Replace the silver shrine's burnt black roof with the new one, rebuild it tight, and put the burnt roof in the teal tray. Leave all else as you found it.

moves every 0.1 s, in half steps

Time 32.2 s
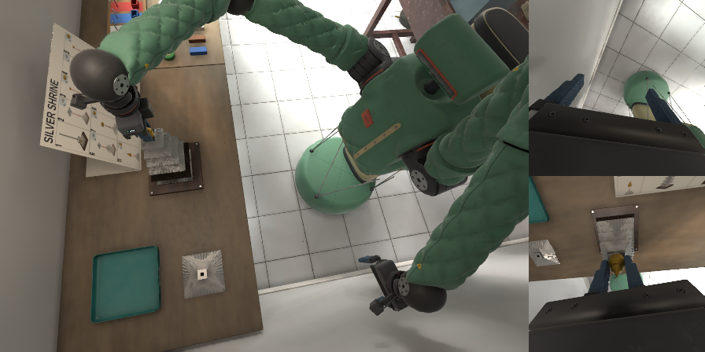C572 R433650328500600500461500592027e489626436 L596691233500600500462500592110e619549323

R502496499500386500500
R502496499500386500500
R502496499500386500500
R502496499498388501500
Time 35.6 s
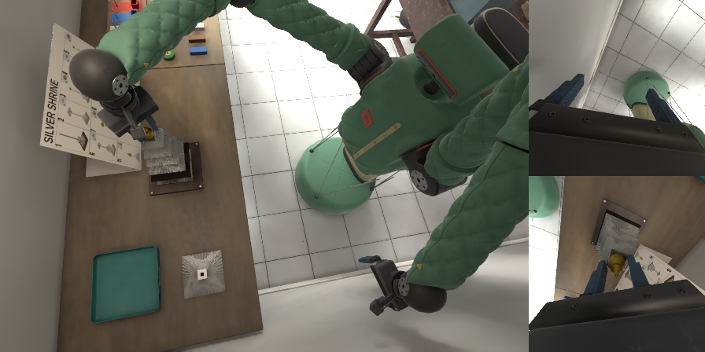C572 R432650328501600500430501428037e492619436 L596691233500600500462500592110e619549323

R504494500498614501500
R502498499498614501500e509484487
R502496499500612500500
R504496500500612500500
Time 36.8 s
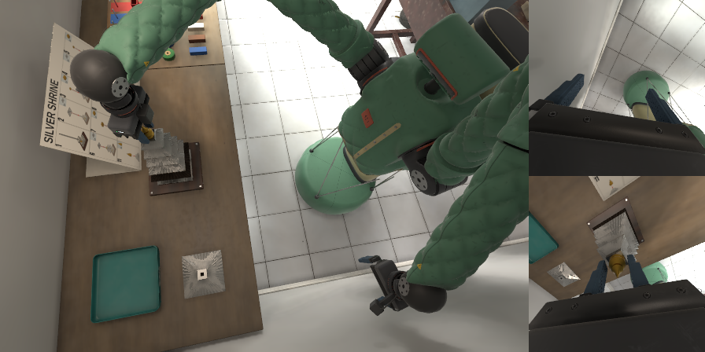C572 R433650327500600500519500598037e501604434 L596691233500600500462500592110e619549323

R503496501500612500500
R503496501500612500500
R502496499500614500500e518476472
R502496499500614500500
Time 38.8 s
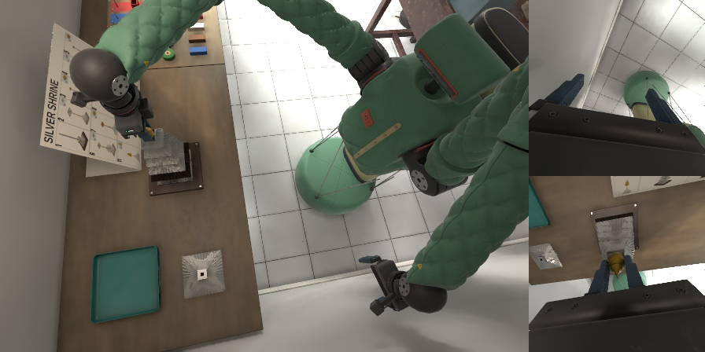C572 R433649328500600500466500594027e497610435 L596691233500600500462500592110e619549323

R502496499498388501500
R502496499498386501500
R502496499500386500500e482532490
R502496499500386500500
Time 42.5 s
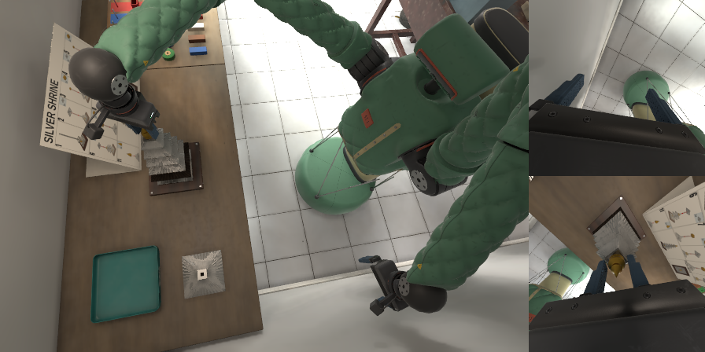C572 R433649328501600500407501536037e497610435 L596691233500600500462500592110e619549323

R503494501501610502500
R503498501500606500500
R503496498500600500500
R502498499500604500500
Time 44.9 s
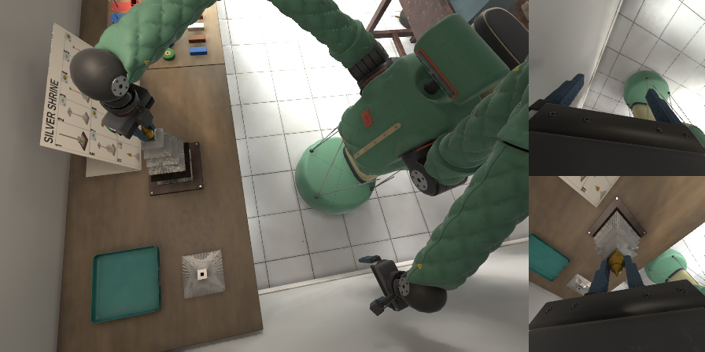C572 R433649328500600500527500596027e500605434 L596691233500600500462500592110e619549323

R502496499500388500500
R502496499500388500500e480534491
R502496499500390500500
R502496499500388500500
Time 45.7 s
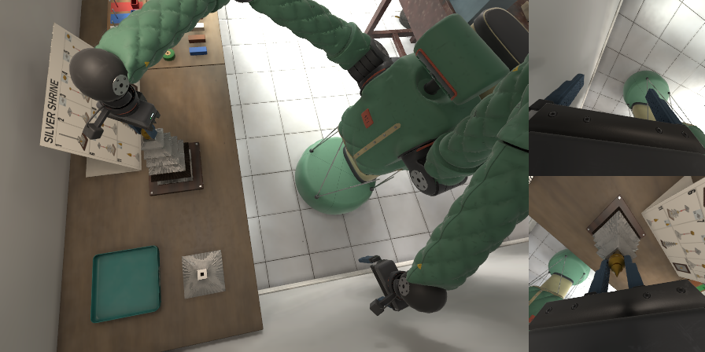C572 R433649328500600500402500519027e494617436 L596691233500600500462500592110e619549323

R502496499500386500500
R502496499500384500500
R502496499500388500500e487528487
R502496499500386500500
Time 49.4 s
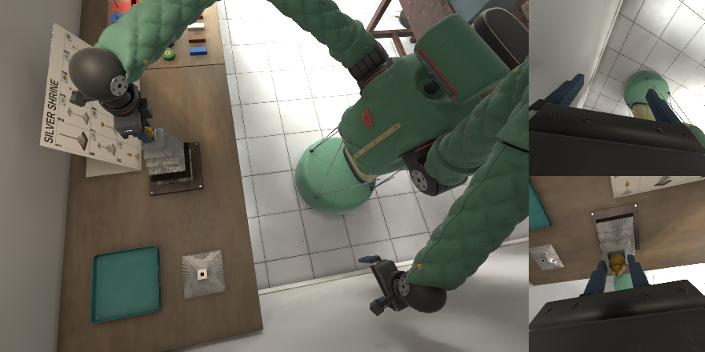C572 R432649328500600500487500599037e501605434 L596691233500600500462500592110e619549323

R503496501500614500500
R503496501500614500500
R503496501500612500500e516476473
R504496500500612500500
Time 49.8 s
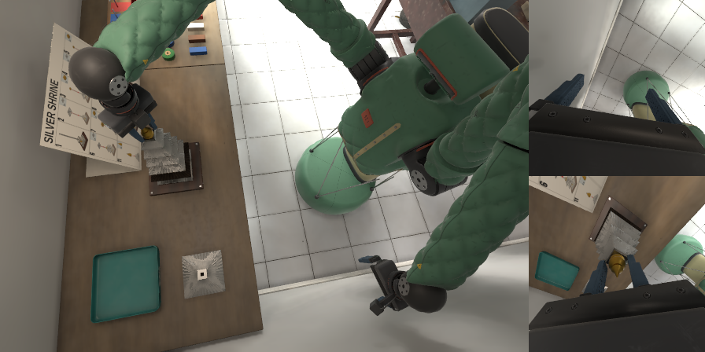C572 R432649328500600500566500575037e505599432 L596691233500600500462500592110e619549323

R504496500501610502500
R502496499500610500500
R502496499500600500500e502498477
R501496502500580500463e486518490
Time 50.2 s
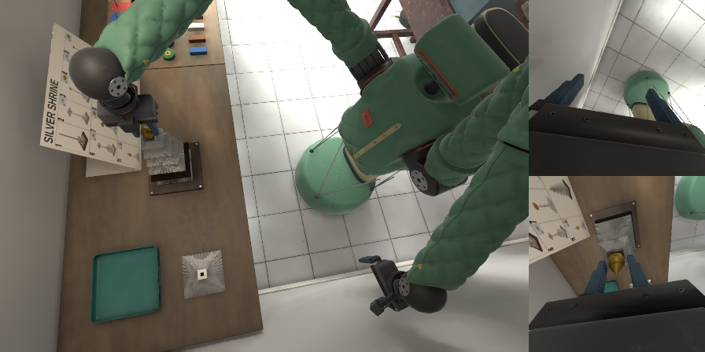C572 R433649327500600500600500509037e509593429 L596691233500600500462500592110e619549323

R501498502500548500500
hold
R503496501500484500500
R503496501500454500500
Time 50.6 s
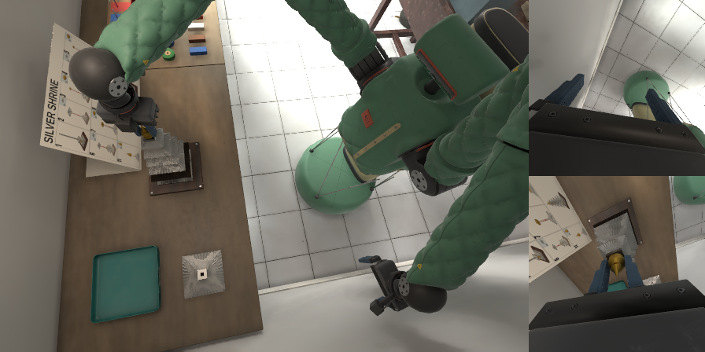C572 R433649327500600500600500504027e508595430 L596691233500600500462500592110e619550323

R503496501500424500500
R503496501500402500500
R503496501500392500500
R503496501500388500500
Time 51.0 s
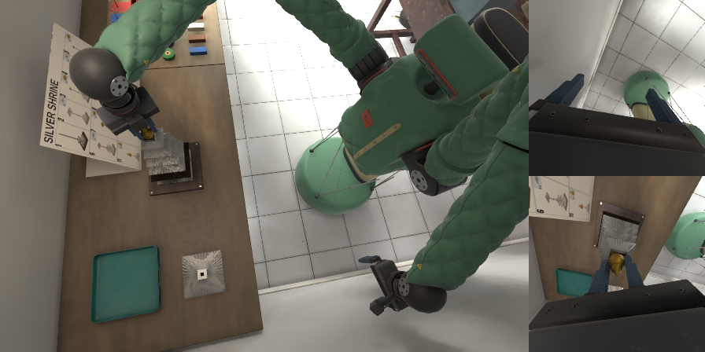C572 R433649328500600500572500569027e503601433 L596691233500600500462500592110e619550323

R502496499500388500500e475538497
R502496499500386500500
R502496499500386500500
R502496499500388500500
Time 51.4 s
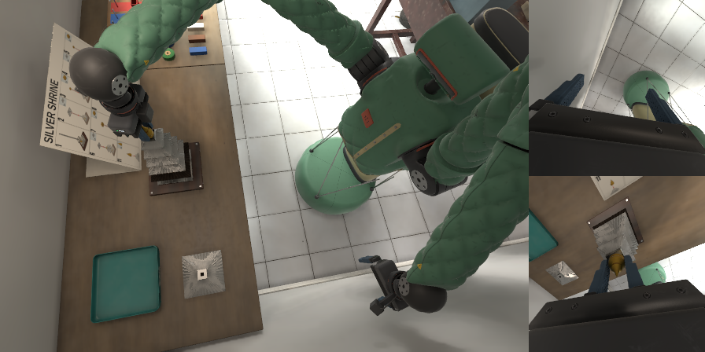C572 R433649328500600500497500600027e499607435 L596691233500600500462500592110e619549323

R502496499500388500500e480534491
R502496499500386500500
R502496499500390500500
R502496499500386500500e482532490
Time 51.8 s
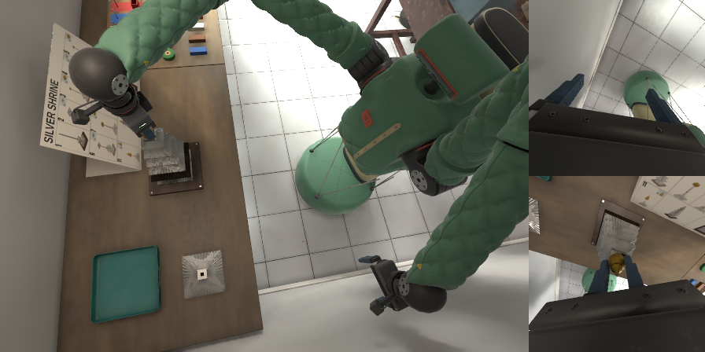C572 R433649328500600501424500565027e496613436 L596691233500600500462500592110e619549323

R502496499498388501500
R502496499498386501500
R502496499500386500500
R502496499500388500500e486526485
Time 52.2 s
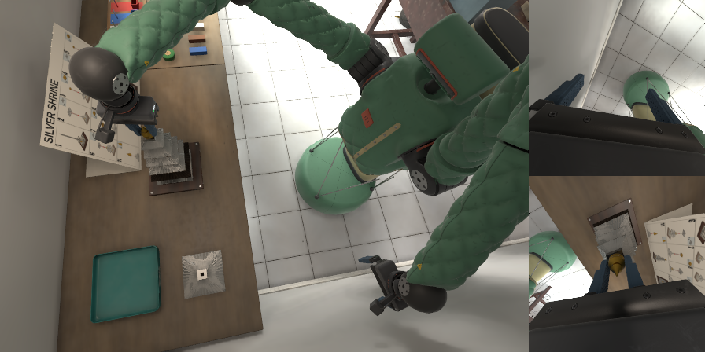C572 R433649328500600500401500487027e493619436 L596691233500600500462500592110e619549323

R503496498500388500500
R503496498500388500500
R503496498500388500500
R503496498500386500500e488526484
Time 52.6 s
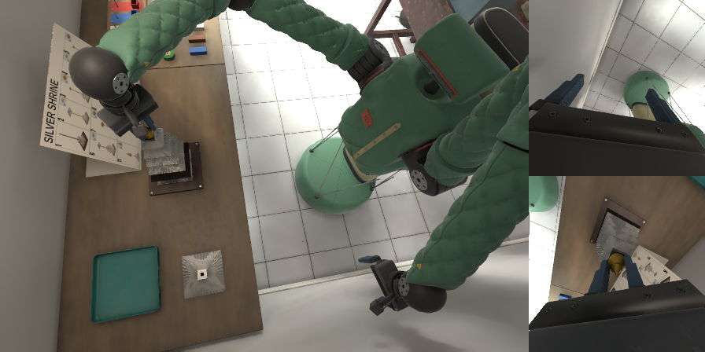C572 R432649328500600500443500418027e491623436 L596691233500600500462500592110e619549323

R503496498500386500500
R504496500500388500500
R503496501502388499500e490522485
R503496501502386499500
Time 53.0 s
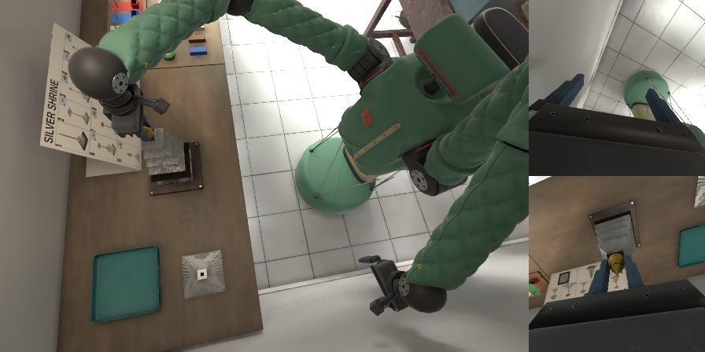C572 R432649328500600500522500403027e489627436 L596691233500600500462500592110e619549323

R504496500500400500500
R503496501500420500510
R503496501500450500500
hold
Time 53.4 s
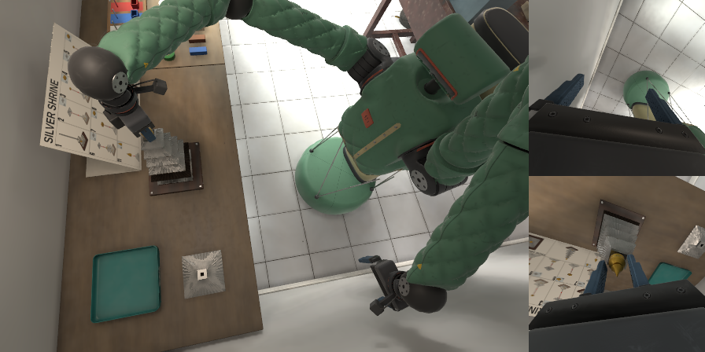C572 R433649328500600500567500425037e488630436 L596691233500600500462500592110e619549323

hold
hold
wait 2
R504496500501526502500e501496487
R504496500501556502500e506482487
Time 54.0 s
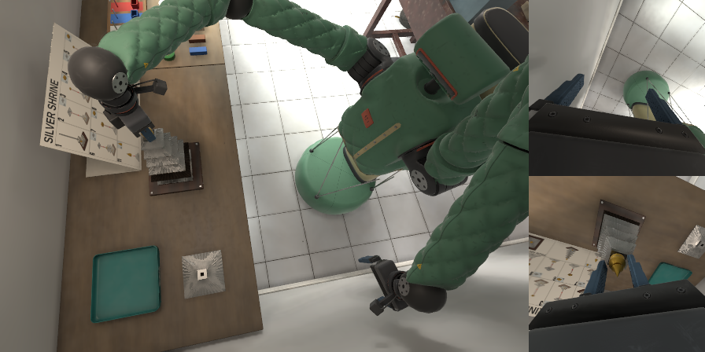C572 R432649328500600500561500421037e488629436 L596691233500600500462500592110e619549323

R504494500500584500500e514462489
R502496499500604500500
R502496499500612500500e510476489
R502498499498610501500
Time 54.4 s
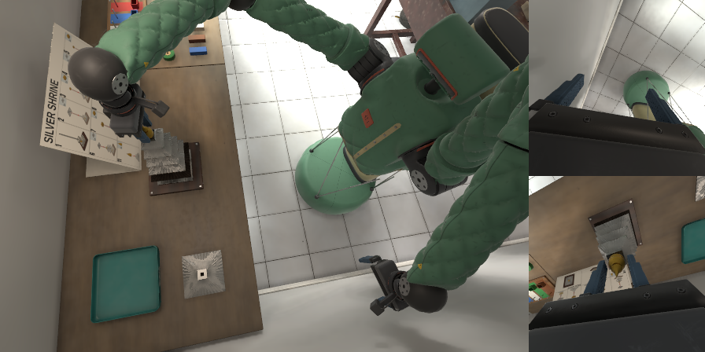C572 R433649327500600501495501400037e491622436 L596691233500600500462500592110e619549323

R503496501498612501500
R503498501500612500500e507488489
R503496501500614500500
R504496500500614500500e510482486
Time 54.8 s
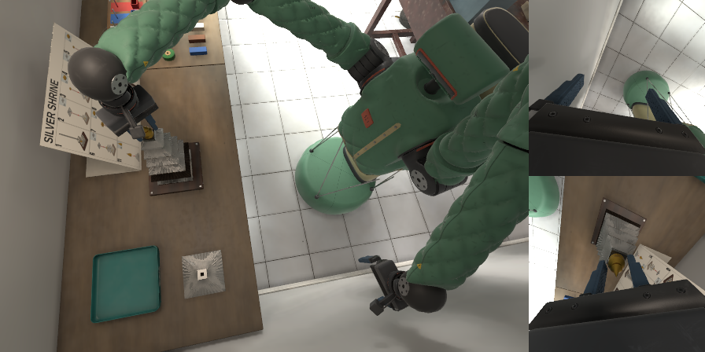C572 R433649328500600500423500436037e493617436 L596691233500600500462500592110e619549323

R503496501498614501500
R502496499500614500500
R502496499500612500500e508482483
R503496498500614500500
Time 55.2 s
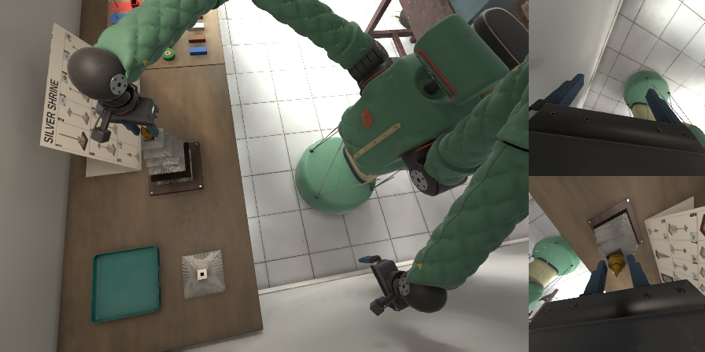C572 R432649327501600500401500515037e496612435 L596691233500600500462500592110e619549323

R503496501500612500500
R503496501501612502500e513480483
R503496501501606502500
R504494500500602500500e503494486
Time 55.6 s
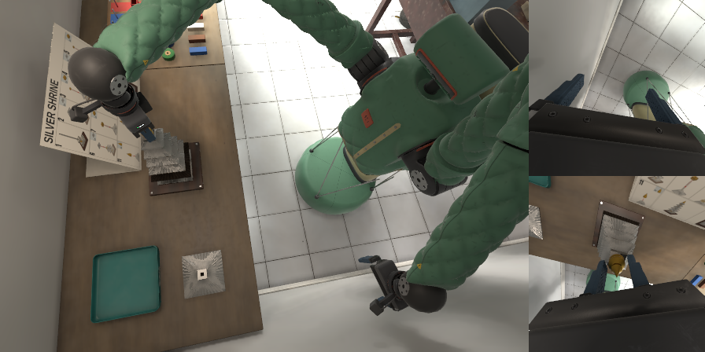C572 R433649328500600500443500582037e500606434 L596691233500600500462500592110e619549323

R502498499498604501500
R500498500500608500500
R503496501500612500500e514478477
R504496500500612500500
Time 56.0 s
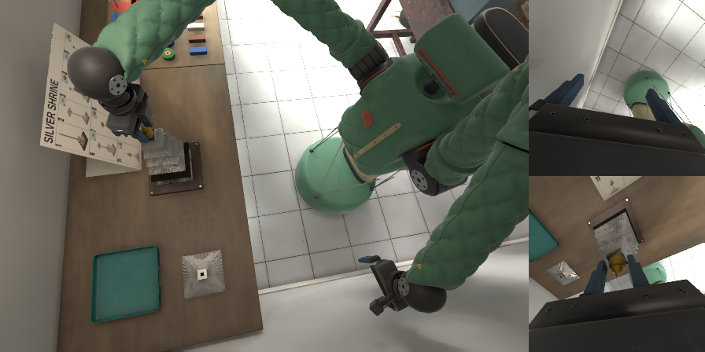C572 R432649328500600500518500598037e502602433 L596691233500600500462500592110e619549323

R504496500500614500500
R503496501500614500500
R501496502501614502500e519474469
R503496501500614500500
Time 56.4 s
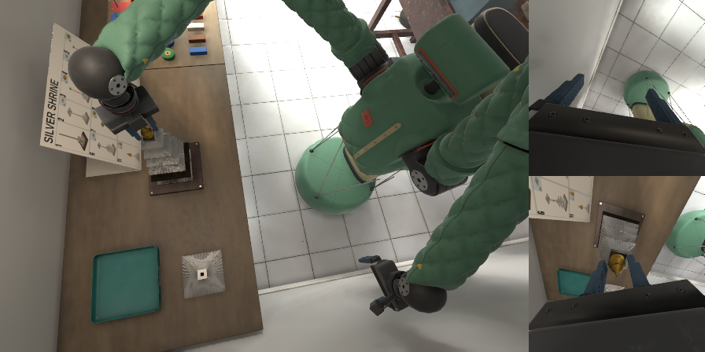C572 R432649328500600500585500552037e507595431 L596691233500600500462500592110e619549323

R503496498500600500500e503498479
R503496501500580500463e485520491
R501500502500548500500
hold
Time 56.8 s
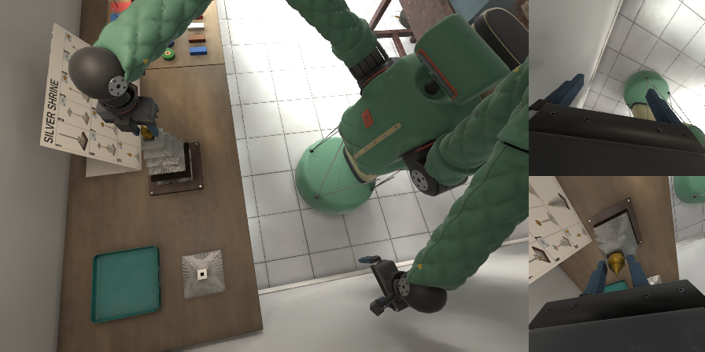C572 R432649328500600500600500496031e508594430 L596691233500600500462500592110e619549323

R503496501500484500500
R503496501500454500500
R503496501500424500500
R503496501500402500500
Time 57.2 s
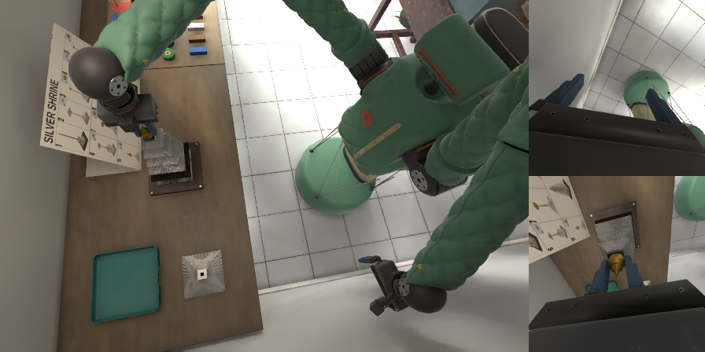C572 R433649328500600500597500526028e506597432 L596691233500600500462500592110e619549323

R503496501500390500500
R503496501500388500500
R502496499500386500500
R502496499500388500500e477536493
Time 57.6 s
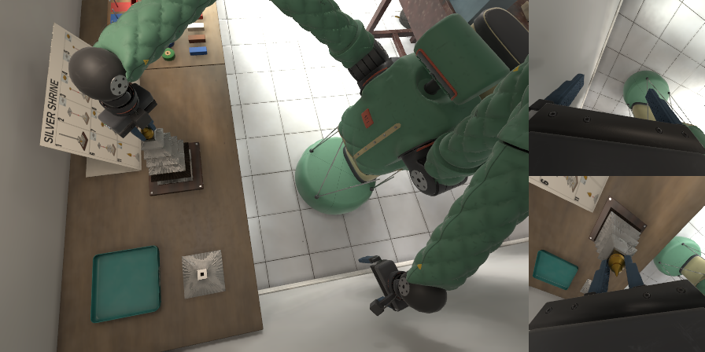C572 R433649328500600500547500588028e501604434 L596691233500600500462500592110e619549323

R502496499500388500500
R502496499500388500500
R502496499500386500500
R502496499500388500500e482532490
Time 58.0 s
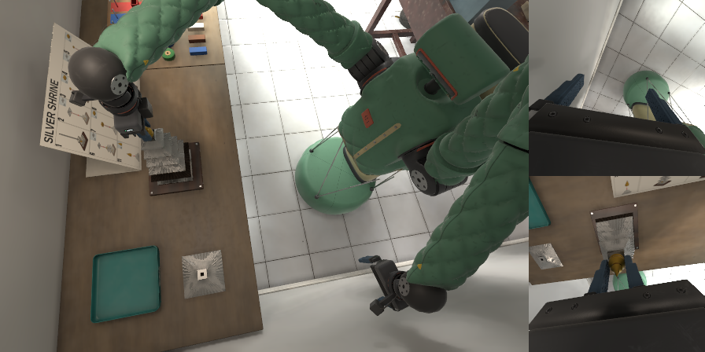C572 R433649328500600500466500594028e497611436 L596691233500600500462500592110e619549323

R502496499500386500500
R502496499500386500500
R502496499500388500500e484532489
R502496499498390501500
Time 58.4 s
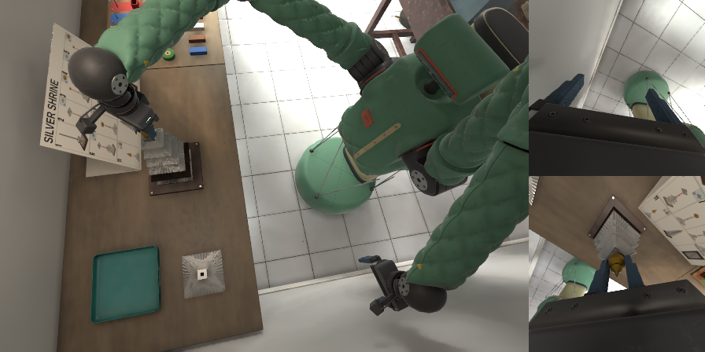C572 R433649328500600501407500538028e494616436 L596691233500600500462500592110e619549323

R502496499500388500500
R502496499500386500500e487528487
R502496499500386500500
R502496499500386500500
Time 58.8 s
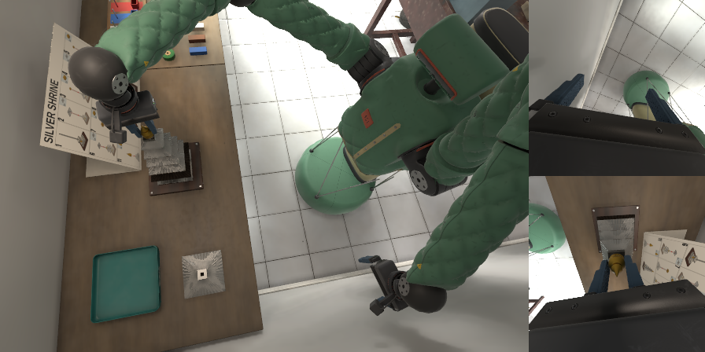C572 R433649328500600500410500457028e492620436 L596691233500600500462500592110e619550323

R502496499500388500500
R503496498500388500500e489524486
R504498500500386500500
R504496500500388500500
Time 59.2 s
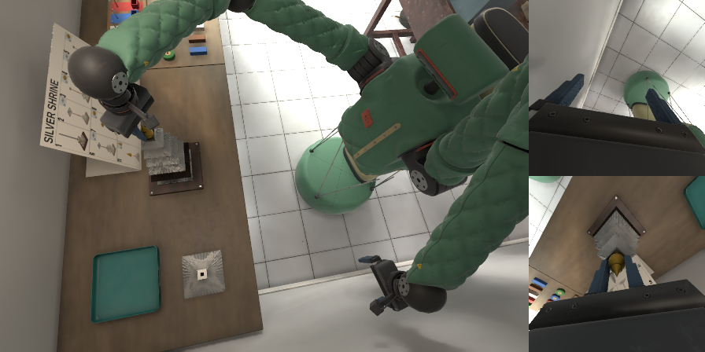C572 R433648328500600500471500404028e490625436 L596691233500600500462500592110e619549323

R502496499500386500500e489522483
R502496499502388499500
R504496500501402502500
R503498501501422502500
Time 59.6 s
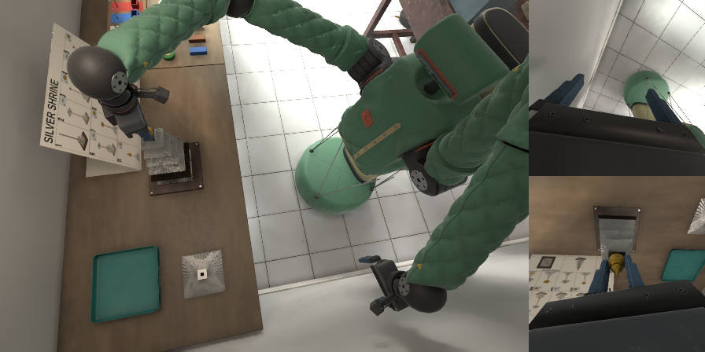C572 R433648328500600500542500409028e488628435 L596691233500600500462500592110e619549323

R503494501500452500500
R503490501500478500500
R503488501
hold
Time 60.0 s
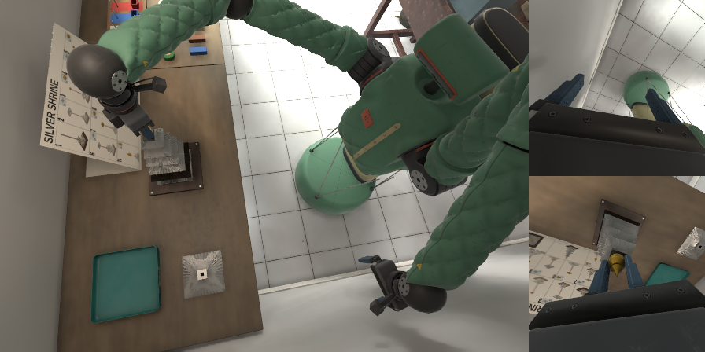C572 R433647328500600500567500426028e488629435 L596691233500600500462500592110e619549323

hold
hold
R502478499500502500500
R501460502500508500500
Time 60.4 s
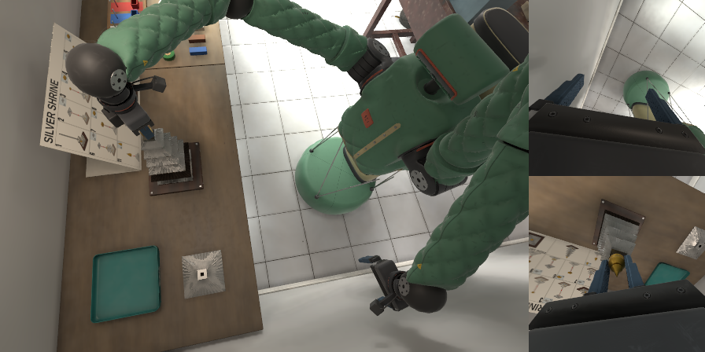C572 R432646328500600500567500425028e488629435 L596691233500600500462500592110e619549323

R493452516500522500500e508478486
R482460535500538500500e514464500
R468486558500552500500e515470524
R464518574500560500500e503498543
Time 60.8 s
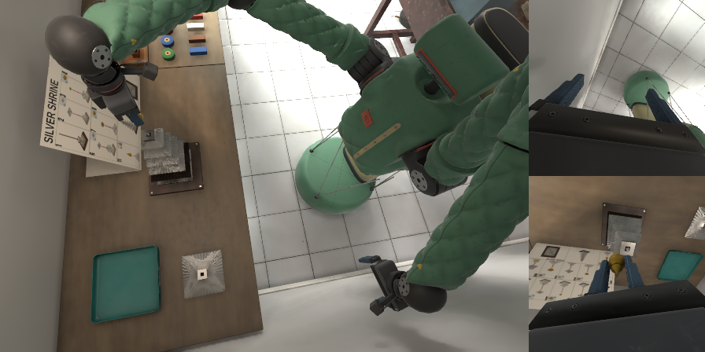C572 R428639334500600500546500411028e492621438 L596691233500600500462500592110e619549323

R464544582500566500500e495522555
R469560578500566500500e494530558
R475568570500566500500
R481574568500568500500
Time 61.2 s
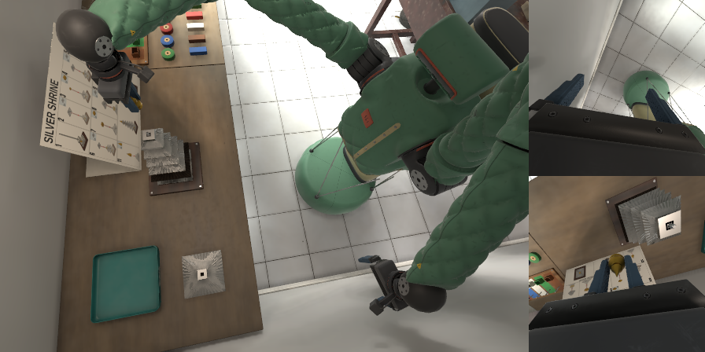C572 R421652351500600500499500400028e491626452 L596691234500600500462500592110e619549323

R485578563500568500500
R488580560500566500500
R490580556500566500500
R492584555500568500500e500534545
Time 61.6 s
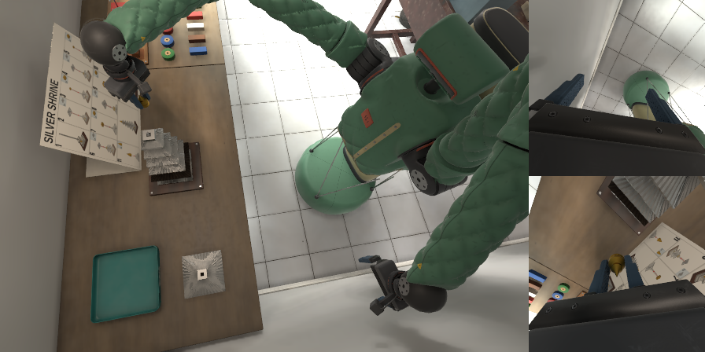C572 R418670364500600500451500413028e492633465 L596691233500600500462500592110e619549323

R493586554500566500500e501530539
R494584551500566500500
R496586550500566500500
R496588547500568500500e496554535
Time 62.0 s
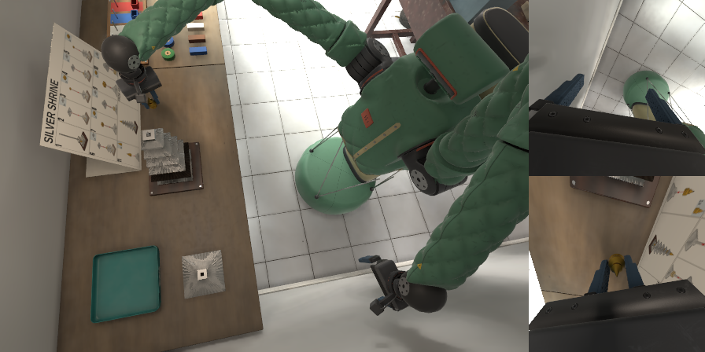C572 R416689376500600500415500448028e493640476 L596691233500600500462500592110e619549323

R499590543500566500500e497550530
R498590542500564500500
R500584531500556500500
R501570521501542502500
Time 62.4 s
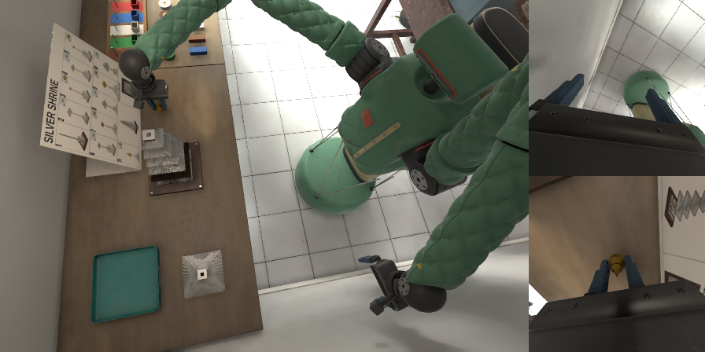C572 R415709384501600500400501491028e494649484 L596691234500600500462500592110e619550323

R504556510501522502500
R504540502
R502520499500502500500
R502504499
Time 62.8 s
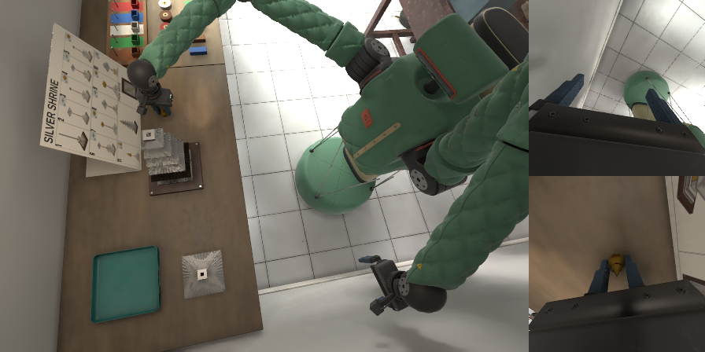C572 R415719385500600500400500502028e493652485 L596691233500600500462500592110e619550323

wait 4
R502496499
hold
R502496499
hold
hold
R502496499500500500526
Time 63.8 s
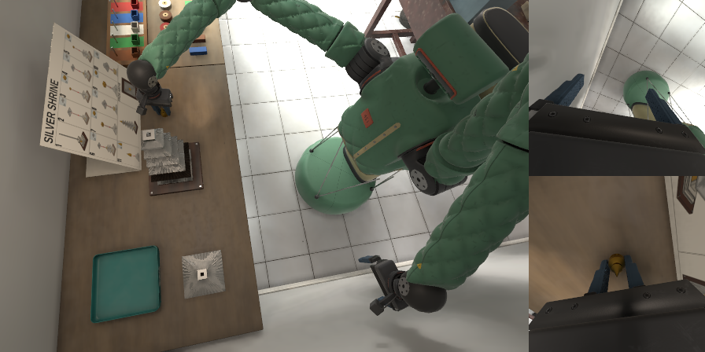C572 R415719385500600500400500502028e493652485 L596691233500600500462500592110e619550323

hold
hold
hold
R502486499
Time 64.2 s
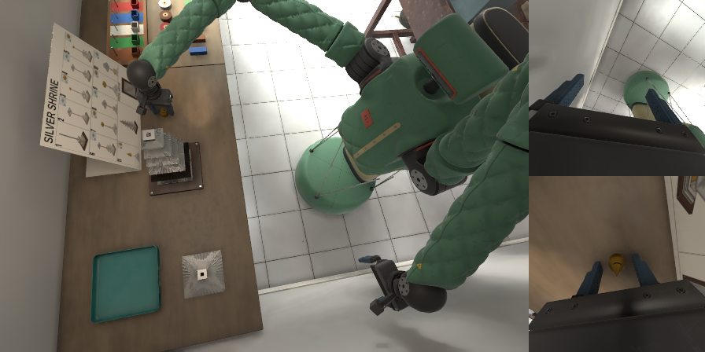C572 R415719385500600500400500502054e493653484 L596691233500600500462500592110e619550323

R502468499
R503442498497504502500e500480493
R506418494491510501500
R514402484484520501500
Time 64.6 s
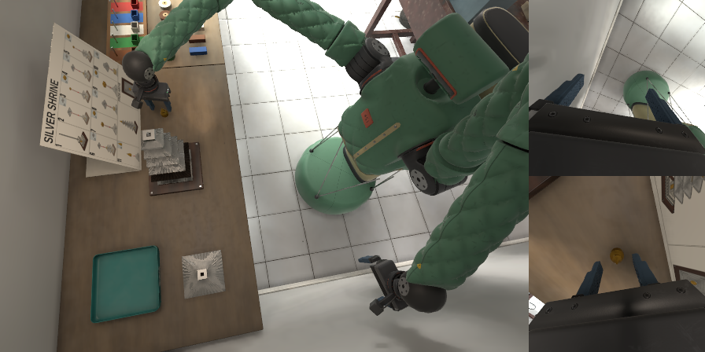C572 R415708385500600497400500505054e494648486 L596691233500600500462500592110e619549323

R522402472476532503500
R528400459471540506500
R531404452468542508500e515480521
R534404446467542511500e517478520
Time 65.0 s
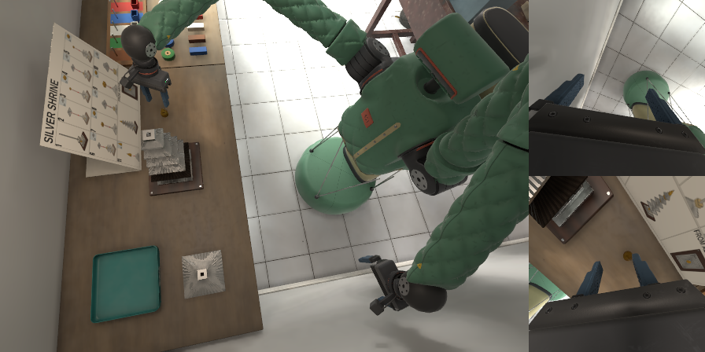C572 R420688377492597478405500532054e498644491 L596691234500600500462500592110e619549323

R533408444468542513500e515480517
R534410441469542515500e514478510
R534410441471542518500
R535412438473542521500
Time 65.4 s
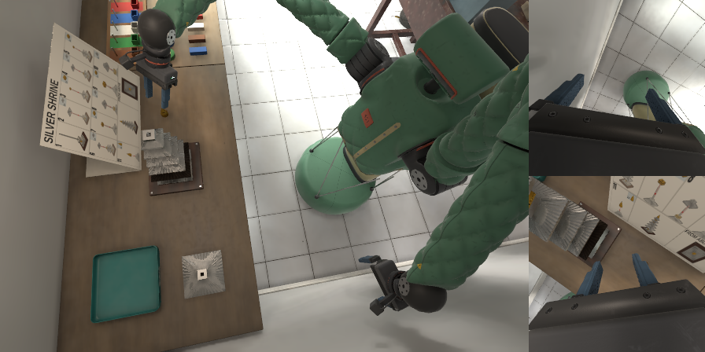C572 R427669365472589463420500560054e502638495 L596691233500600500462500592110e619550323

R532414435474544523500
R532418430475544525500
R531422429476542527500e499448456
R529426423480542529500
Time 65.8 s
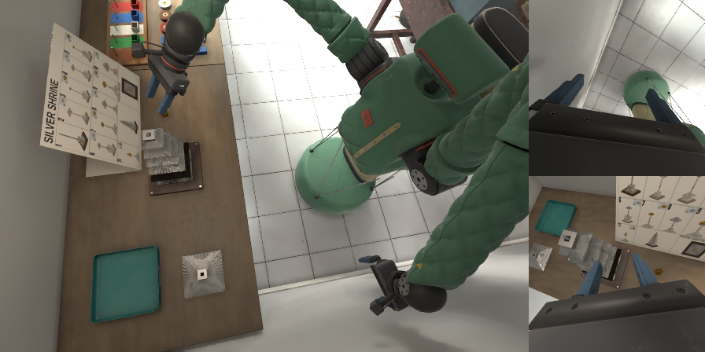C572 R433652351445574462443500582054e504628490 L596691233500600500462500592110e619550323

R527434419483542529500
R521450416486542530500
R510470418488540529500e482452391
R497498431491534527500
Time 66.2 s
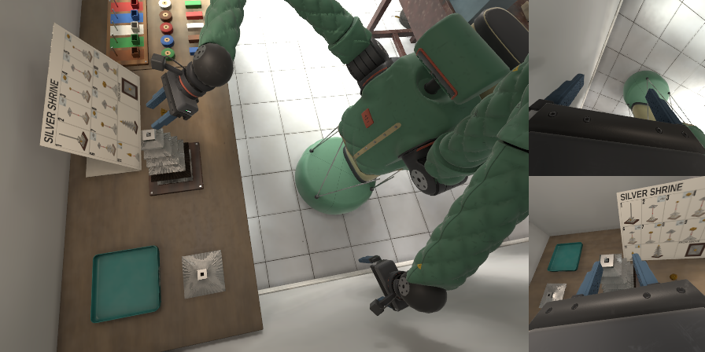C572 R437642336424559473466500594054e501616472 L596691233500600500462500592110e619550323

R483522454495526522500
R473538479497518514500
R473536491
R482524497
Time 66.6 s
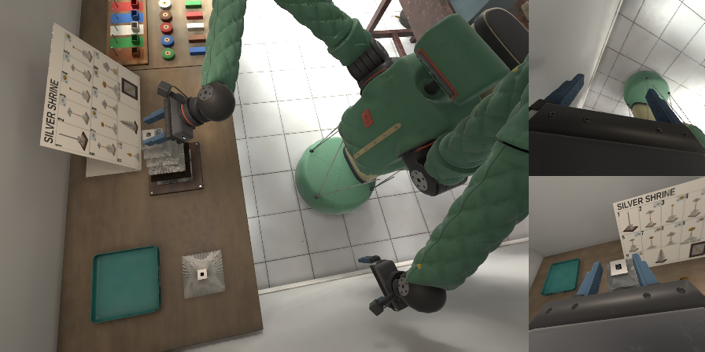C572 R431649327413547485483500599054e498616461 L596691233500600500462500592110e619550323

R494510499
hold
hold
hold
